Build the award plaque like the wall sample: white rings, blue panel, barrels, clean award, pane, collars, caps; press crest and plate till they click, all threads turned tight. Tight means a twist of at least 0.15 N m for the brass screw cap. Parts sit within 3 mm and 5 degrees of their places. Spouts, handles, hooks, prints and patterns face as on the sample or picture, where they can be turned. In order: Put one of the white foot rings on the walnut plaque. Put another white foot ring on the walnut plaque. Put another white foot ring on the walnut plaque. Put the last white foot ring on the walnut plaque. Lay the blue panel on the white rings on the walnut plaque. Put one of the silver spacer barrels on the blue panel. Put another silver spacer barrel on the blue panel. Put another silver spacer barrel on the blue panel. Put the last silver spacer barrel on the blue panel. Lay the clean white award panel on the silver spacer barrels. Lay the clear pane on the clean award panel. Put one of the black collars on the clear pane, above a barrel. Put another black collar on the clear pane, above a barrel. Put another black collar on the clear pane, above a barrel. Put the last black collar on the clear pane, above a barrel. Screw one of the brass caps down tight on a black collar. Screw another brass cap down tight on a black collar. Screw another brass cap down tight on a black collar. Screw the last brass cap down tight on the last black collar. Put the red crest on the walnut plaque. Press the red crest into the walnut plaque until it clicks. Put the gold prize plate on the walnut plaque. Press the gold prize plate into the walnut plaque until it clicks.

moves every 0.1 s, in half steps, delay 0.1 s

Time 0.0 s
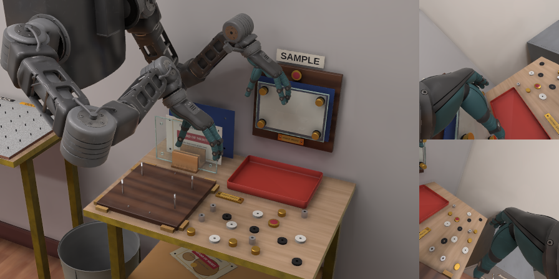C529 R494683578500600500591500459096t515488623i521606624m504606625r487607622e439635502 L544674643500600499409501542096t515512623i521394624m504394625r487393622e472686699

hold
R500496500 L500496500
R500484500e500484500 L500482500e500484500
R500466500e500466500 L500466500e500466500
R500450500e500452500 L500450500e502452499
R500442500e502450499 L500444500e508450497
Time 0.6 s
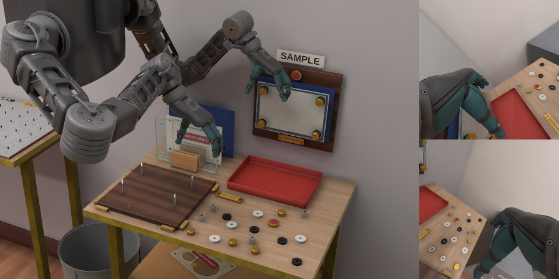C529 R494680578500600500591500459096t515488623i521606624m504606625r487607622e439632502 L544671643500600499409501542096t515512623i521394624m504394625r487393622e473683699

R500446500e500452500 L500446500e506452498
R502452499e500454500 L500452500e503454500
R500460500e500456500 L500458500e498456501
R500458500e500456500 L500458500e498456501
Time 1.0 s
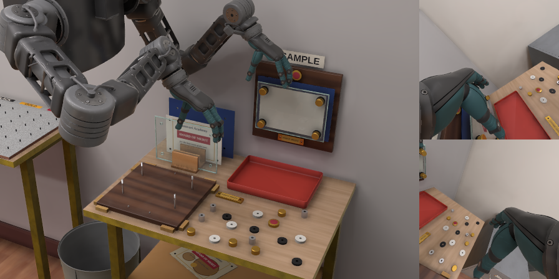C529 R494669578500600500591500459096t515488623i521606624m504606625r487607622e439622502 L544660643500600499409501542096t515512623i521394624m504394625r487393622e474673699

R500458500e500456500 L500458500e497456500
R500464500e498458501 L500464500e494458502
R500478500e498470501 L500478500e490468503
hold
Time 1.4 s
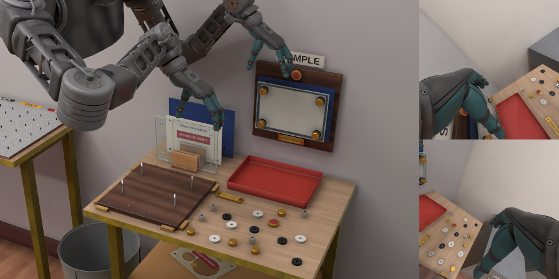C529 R494661578500600500591500459096t515488623i521606624m504606625r487607622e439613502 L544652643500600499409501542096t515512623i521394624m504394625r487393622e473665699

hold
hold
hold
hold
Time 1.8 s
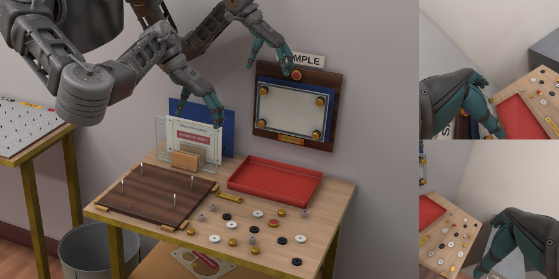C529 R494660578500600500591500459096t515488623i521606624m504606625r487607622e439612502 L544651643500600499409501542096t515512623i521394624m504394625r487393622e472663699

hold
L496506495
L486524488503500500500
L471548479506502501500
L454570470507504502500
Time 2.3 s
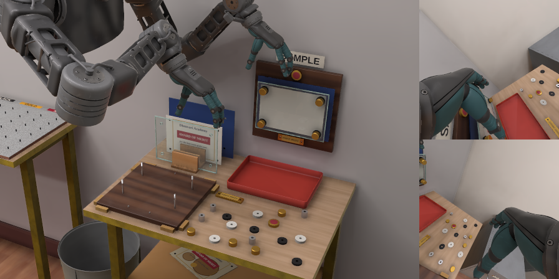C529 R494660578500600500591500459096t515488623i521606624m504606625r487607622e439612502 L543653642500600500409500542096t515512623i521394624m504394625r487393622e471663700

L436584459508504501500e428518505
L415594452507506500500e411518505
L397596448506508501500e399512509
R498500501 L382592447503510500500e393504514
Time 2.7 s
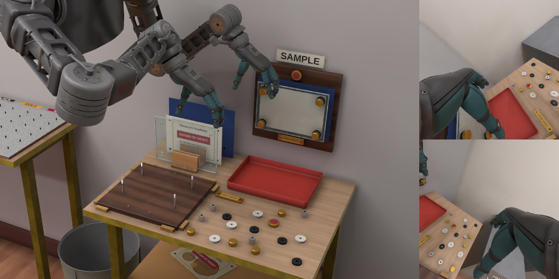C529 R494660578500600500591500459096t515488623i521606624m504606625r487607622e439612502 L531668634500600505411498545096t515512623i521394624m504394625r487393622e458666701

L372580447500512500500e388496515
L364564448497512500500e388490515
L369544454496512501500e397482513
L380528458493510500500e407478510
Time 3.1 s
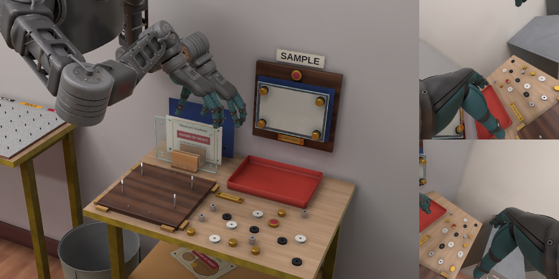C529 R494660578499600500591500459096t515488623i521606624m504606625r487607622e439612502 L507685624501600506414497551096t515512623i521394624m504394625r487393622e436666704

L398516465491508502500e422476510
L418508472493506500500e438478507
L445500481496504501500e458484504
L470498490
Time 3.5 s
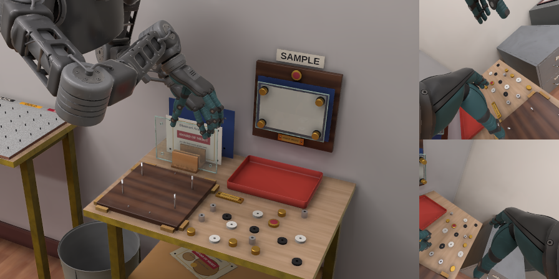C529 R494660578500600500591500459096t515488623i521606624m504606625r487607622e439612502 L485689616500600501417500556096t515512623i521394624m504394625r487393622e419662705

L490498497498502501500
hold
hold
hold
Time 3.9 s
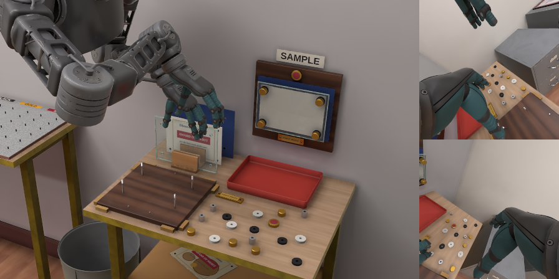C529 R494660578500600500591500459096t515488623i521606624m504606625r487607622e439612502 L482688615500600500418500557096t515512623i521394624m504394625r487393622e417660706

hold
R500502500
R500508497500502500500
R500516493502504499500
R496526488503506498500e480522493
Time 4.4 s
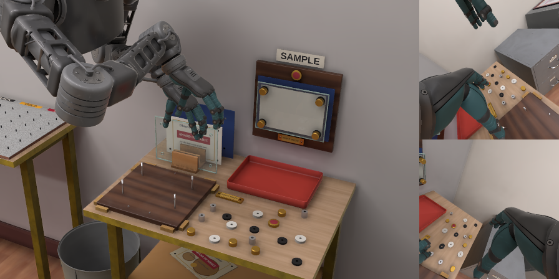C529 R494661578500600500591500458096t515488623i521606624m504606625r487607622e439612502 L482688615500600500418500557096t515512623i521394624m504394625r487393622e417660706

R492538483503506498500e470532493
R488550481503508498500e462540494
R486558475504510495500e454542492
R479568473504510495500e446546491
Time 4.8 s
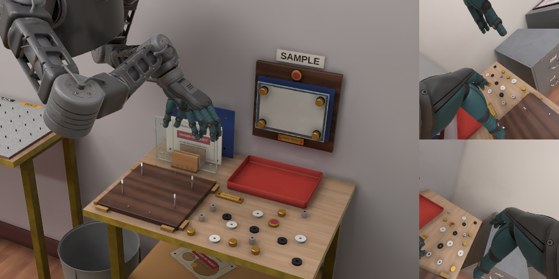C529 R492669574502600502588500453096t515488623i521606624m504606625r487607622e434618501 L482688615500600500418500557096t515512623i521394624m504394625r487393622e417660706

R470576470501510494500e438548492
R460580470501510494500e430548493
R447586467499510496500e422546494
R436590466498510497500e414542496
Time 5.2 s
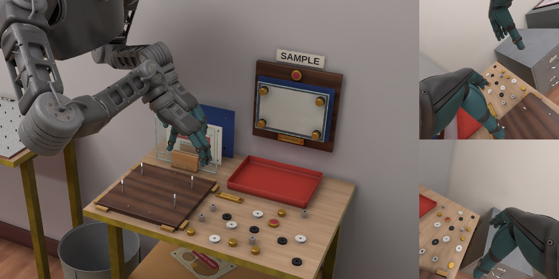C529 R486684569506600504585497447096t515488623i521606624m504606625r487607622e422627499 L482688615500600500418500557096t515512623i521394624m504394625r487393622e417660706

R424592467498508497500e409536499
R411588472495506496500e404530500
R399584477e402522500
R388578482494498499500e401512502
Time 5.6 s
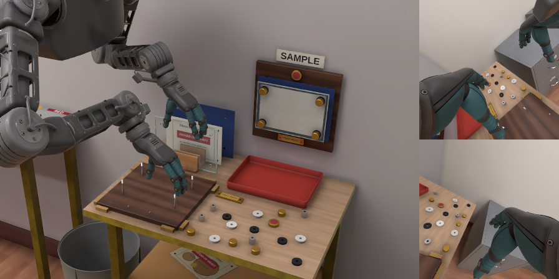C529 R470702562508600500582494443096t515488623i521606624m504606625r487607622e404634498 L482688615500600500418500557096t515512623i521394624m504394625r487393622e417660706

R379572484493496500500e401502502
R372562490493492500500e404494506
R368552498494490502500e408486505
R367540504495486504500e415478504
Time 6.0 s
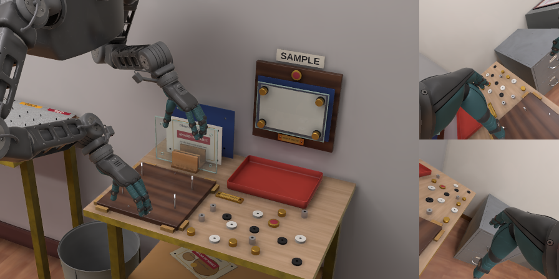C529 R446715559508600497584492447096t515488623i521606624m504606625r487607622e384635499 L482688615500600500418500557096t515512623i521394624m504394625r487393622e417660706

R368530508498484504500e424472503
R370520511498482504500e430466501
R374510516499482506500e440464501
R383502519501482504500e448462502 L500500500
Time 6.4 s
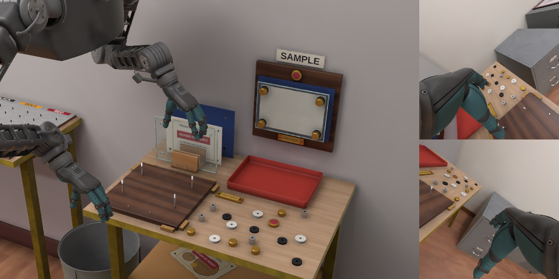C529 R419721561506600495590493456096t515488623i521606624m504606625r487607622e368630499 L482688615500600500418500557096t515512623i521394624m504394625r487393622e417661706

R395496520502482506500e457464500
R405490520504484505500e464466500
R416488519504486505500e473470498
R428488517504486505500e479472499
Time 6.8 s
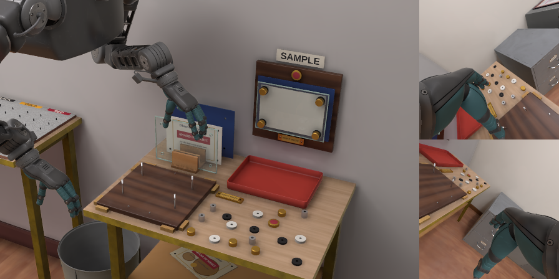C529 R399720565503600498594497467096t515488623i521606624m504606625r487607622e359623499 L482689615500600500418500557096t515512623i521394624m504394625r487393622e417660706

R443490514504488505500e483476498
R460490510502492503500
R475494507501496502500
R488496504
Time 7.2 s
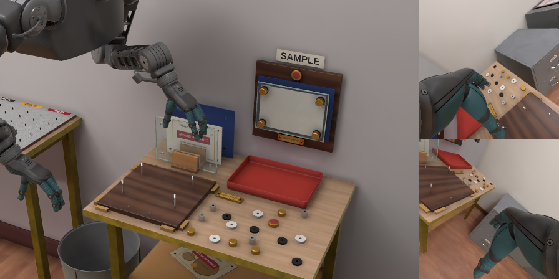C529 R388717567500600499597500474096t515488623i521606624m504606625r487607622e356618499 L482689615500600500418500557096t515512623i521394624m504394625r487393622e417661706

hold
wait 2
B500500502
B501500507
B503500514
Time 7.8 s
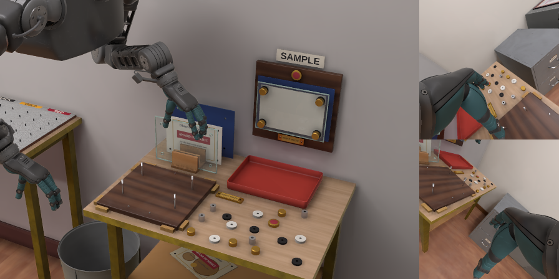C529 R387717568500600500597500474096t515488623i521606624m504606625r487607622e355618499 L482688615500600500418500557096t515512623i521394624m504394625r487393622e417661706

B504500522
B505500529
B506500536
B508499543
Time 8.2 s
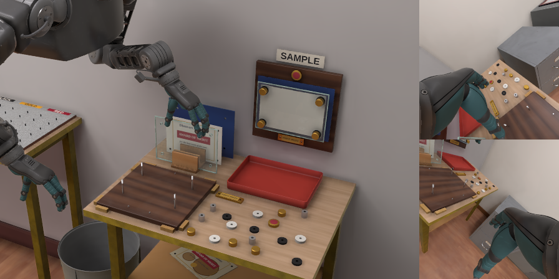C529 R391717566500600500598500480096t515488623i521606624m504606625r487607622e364618495 L484688618500600500415500552096t515512623i521394624m504394625r487393622e413661706

B510499550
B511499556
B513498561
B514497567
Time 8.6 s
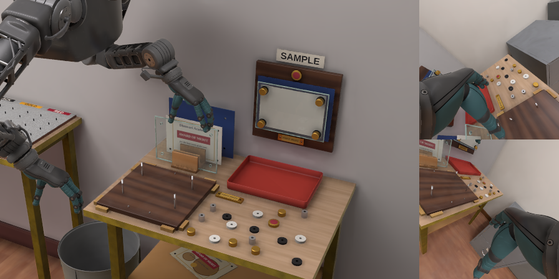C529 R403717562500600500600500493096t515488623i521606624m504606625r487607622e385618489 L487688627500600500409500541096t515512623i521394624m504394625r487393622e406661704

B515496572
B516495577
B517494581
B518493584
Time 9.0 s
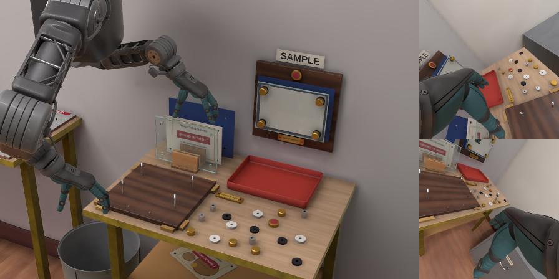C529 R420717559500600500599500513096t515488623i521606624m504606625r487607622e417618483 L491688638500600500402500522096t515512623i521394624m504394625r487393622e396661698

B518491587
B518489589
B518488590
B518487591
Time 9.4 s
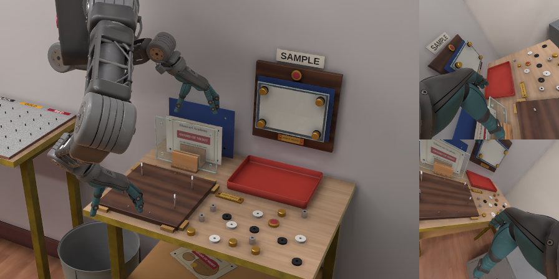C529 R442717557500600500593500536096t515488623i521606624m504606625r487607622e457618483 L492688651500600500400500498096t515512623i521394624m504394625r487393622e386661687

B518485592
B516484592
B515484591
B513484590
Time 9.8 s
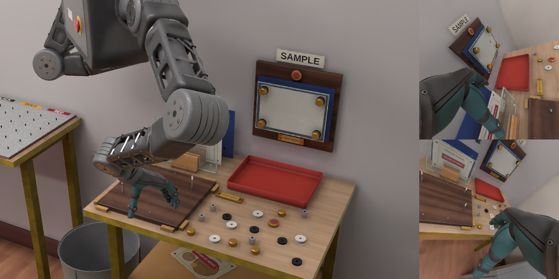C529 R466717559500600500581500558096t515488623i521606624m504606625r487607622e499618491 L489688662500600500404500473096t515512623i521394624m504394625r487393622e378661670

B512483588
B510483585
B509483581
B507484578
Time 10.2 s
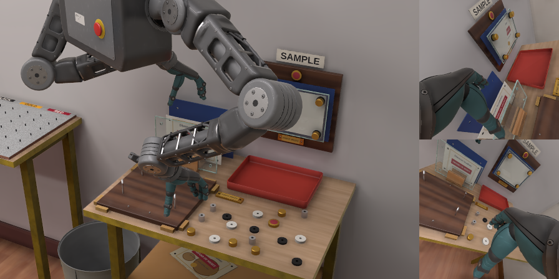C529 R486717564500600500564500576096t515488623i521606624m504606625r487607622e534618507 L483689671500600500413500450096t515512623i521394624m504394625r487393622e373661651

B506485573
B505487569
B503488563
L500500500 B502489558
